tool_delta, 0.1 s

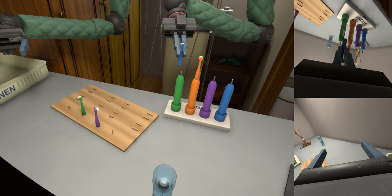R -415 202 487, 37 13 -92, -93 0 -37, 110. L 119 216 572, 7 63 -77, 100 0 8, 10. Camera 419, 2 58 82, 100 -3 0

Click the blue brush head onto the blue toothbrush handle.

R500500500 L475547514505500504490
